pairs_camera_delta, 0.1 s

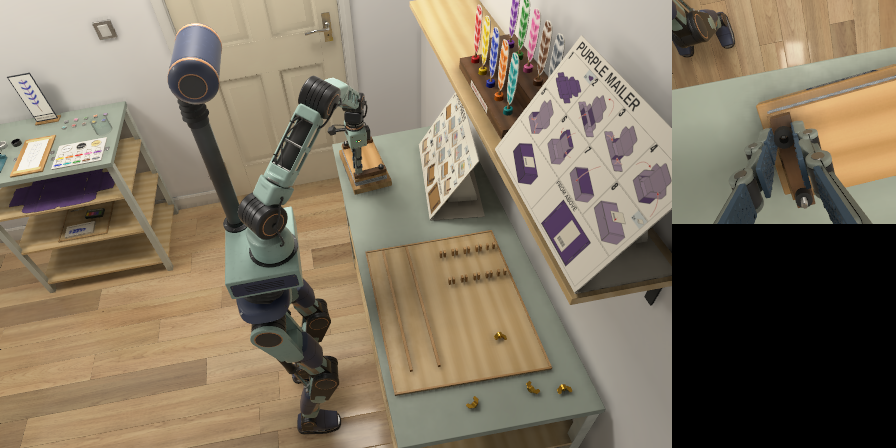R 80 -216 1933, 8 67 73, -22 -71 67, 20. Base. Camera 1399, -12 -67 -73

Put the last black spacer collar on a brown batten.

position x=+0 y=+2 z=+2 grip=-12
